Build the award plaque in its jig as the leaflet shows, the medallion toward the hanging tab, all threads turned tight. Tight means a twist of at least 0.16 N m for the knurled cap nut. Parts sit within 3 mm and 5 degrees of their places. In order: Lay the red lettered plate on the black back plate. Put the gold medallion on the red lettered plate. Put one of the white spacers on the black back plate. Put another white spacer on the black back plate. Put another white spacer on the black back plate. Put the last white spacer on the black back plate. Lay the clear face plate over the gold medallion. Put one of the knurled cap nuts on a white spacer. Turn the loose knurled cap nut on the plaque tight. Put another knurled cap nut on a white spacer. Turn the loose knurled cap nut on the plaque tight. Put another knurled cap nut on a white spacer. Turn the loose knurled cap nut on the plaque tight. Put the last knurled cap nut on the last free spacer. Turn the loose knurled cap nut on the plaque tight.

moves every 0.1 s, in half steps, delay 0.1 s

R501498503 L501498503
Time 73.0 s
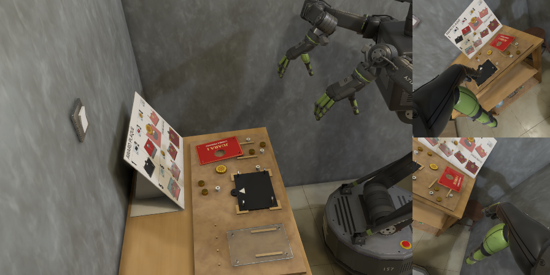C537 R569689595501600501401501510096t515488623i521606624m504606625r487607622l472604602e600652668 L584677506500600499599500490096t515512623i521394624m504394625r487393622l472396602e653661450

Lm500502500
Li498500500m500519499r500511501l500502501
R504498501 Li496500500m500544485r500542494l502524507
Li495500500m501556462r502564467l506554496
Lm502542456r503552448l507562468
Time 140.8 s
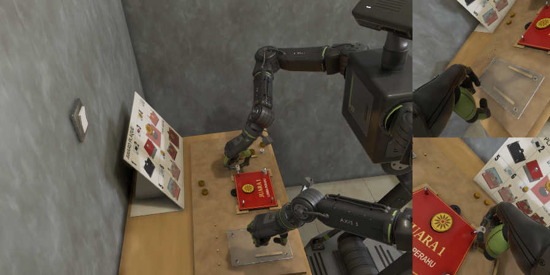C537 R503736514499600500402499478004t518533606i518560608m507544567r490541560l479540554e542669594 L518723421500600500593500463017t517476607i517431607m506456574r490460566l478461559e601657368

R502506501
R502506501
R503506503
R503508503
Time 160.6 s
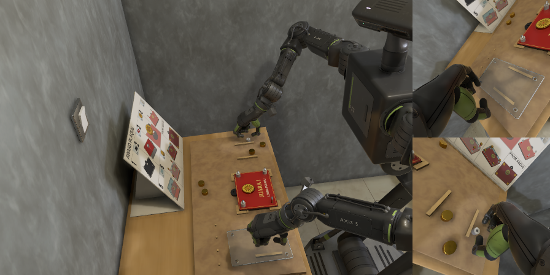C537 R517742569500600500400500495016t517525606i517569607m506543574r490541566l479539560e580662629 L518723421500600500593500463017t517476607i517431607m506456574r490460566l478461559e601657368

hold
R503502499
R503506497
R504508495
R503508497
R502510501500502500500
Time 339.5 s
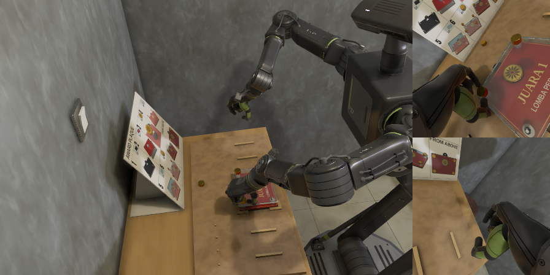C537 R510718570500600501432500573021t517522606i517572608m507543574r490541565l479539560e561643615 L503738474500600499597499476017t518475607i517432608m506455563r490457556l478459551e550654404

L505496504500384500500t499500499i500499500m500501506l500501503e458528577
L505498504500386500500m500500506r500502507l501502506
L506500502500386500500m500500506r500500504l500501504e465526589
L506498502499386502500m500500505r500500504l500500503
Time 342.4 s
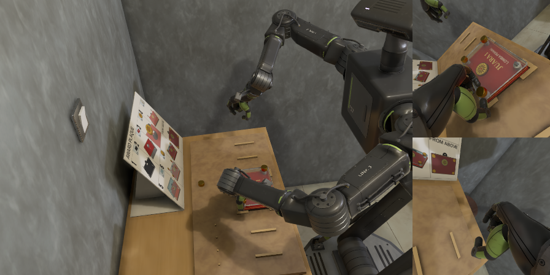C537 R510718570501600501432500573021t517522606i517572608m507543574r490541565l479539560e561643615 L503739475500600501488500401017t517476606i517431608m506456574r490460566l479460559e552675403

L503498499500502500500
L503498499498504499500i500505500
Li500503500
L502498501499514502500t500499500i500500499
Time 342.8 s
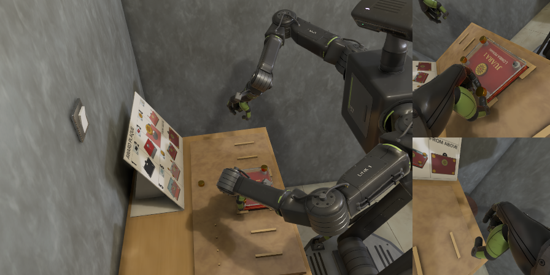C537 R510718571501600501432500573021t517522606i517572608m507543574r490541565l479539560e561643615 L503739475500600500486500401010t517471606i517435608m506456574r490460566l479460559e552675404

L502498501502536501500t500502500i500502499
L502498501500562500500t500500499i501504498m500500499r500500499
L502498501499588502500t500497498i501507497m500500497r500500497l500500497
L502498501500606500500
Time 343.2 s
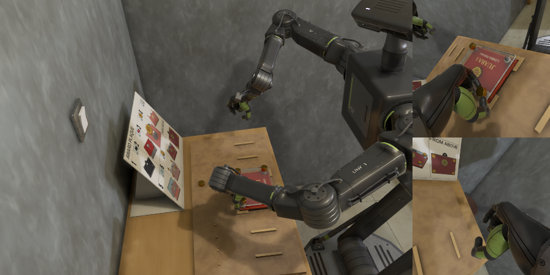C537 R510718571500600501432500573021t517522606i517572608m507543574r490541565l479539560e561643615 L503739476499600500445500416010t517471606i518436607m506456573r490460565l479460558e546676415

L504498501500614500500t500495499i501507498m500500497r500500497l501500497
L504498499499616502500i501507498m500500497r500500497l501499498
L503498497499614502500m500500497l501499498
L503498497498614499500m500500497r500500497l500500498
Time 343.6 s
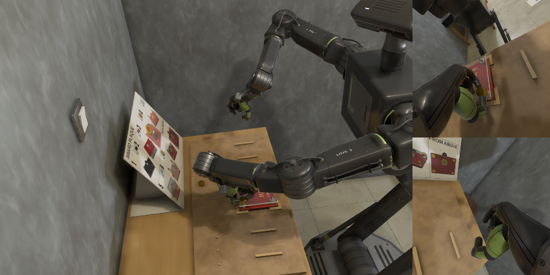C537 R510718571500600501432500573021t517522606i517572608m507543574r490541565l479539560e561643615 L504739477500600501401500488008t518470606i518437608m506456569r490460561l479460555e540674439

L503498497497614501500i501507497m500500497l500500498
L503500497499614502500m500500497r500499497l500500498
L501500496499614502500e496464511
L502500494499614502500m500500497r500499498l500499498
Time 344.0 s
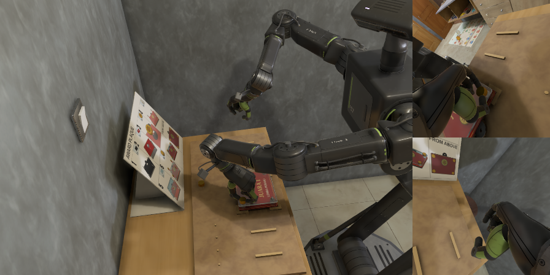C537 R510718571500600501432500573021t517522606i517572608m507543574r490541565l479539560e561643615 L505739476500600501426500567008t517469606i518436608m506456565r490459558l479460553e538669447

L502500494499614502500e497452484
L500500494500614500500m500499498r500499498
L500500494500616500500
L500500494500614500500e503470451
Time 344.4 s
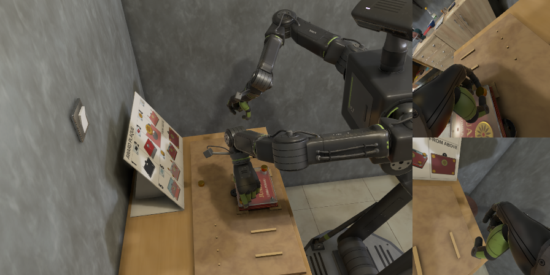C537 R510718571501600500432500573021t517522606i517572608m507543574r490541565l479539560e561643615 L505739476501600500504500600008t517470606i518437608m506455563r490458556l478459551e538659441

L499500496502614501500r500498499
L499500496502614501500e513474428
L497500495502614501500
L497500495502614501500
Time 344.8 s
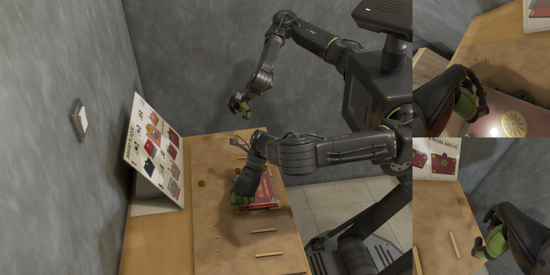C537 R510718571500600501432500573021t517522606i517572608m507543574r490541565l479539560e561643615 L504739475501600499578500562009t517470606i518437608m506455563r490457556l478459551e541653426

L499500497502614501500
L499500497503616499500
L500500500503614499500e535474430
L500500500503610499500
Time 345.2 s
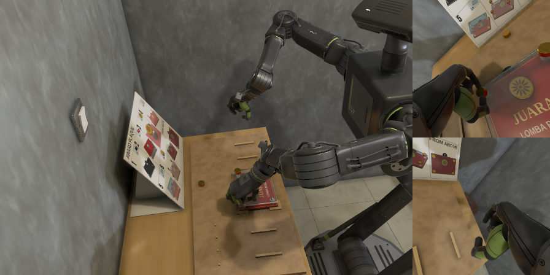C537 R510718570500600501432500573021t517522606i517572608m507543574r490541565l479539560e561643615 L504739475500600498598499481009t518470607i518438607m506455563r490457556l478459551e548647410

L502500501503602499500
L504500501504584499500
L504498501504546499500
hold
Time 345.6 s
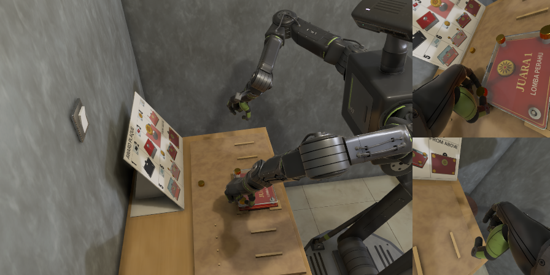C537 R510718571501600501432500573021t517522606i517572608m507543574r490541565l479539560e561643615 L503739475500600498571499430009t518470606i518438607m506455563r490457556l478459551e549637412

L504498499
hold
Lt500497498i501504498
L504498499502498501500t500499500i500501500e502516488
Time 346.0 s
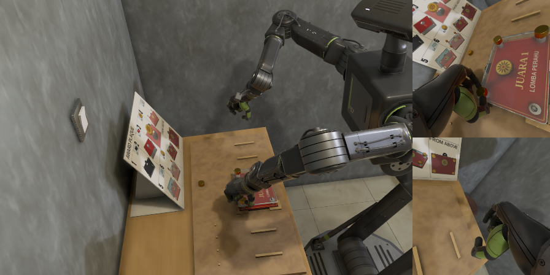C537 R510718571501600501432500573021t517522606i517572608m507543574r490541565l479539560e561643615 L503739475500600499571499429009t518470606i518437608m506455563r490457556l478459551e549637412

L504498499502490501500t500502500i500499500e507530471
L506498502500472500500t500504500i500497500e510558455
L506496500500446500500t499505500i499496500
L503494497500416500500
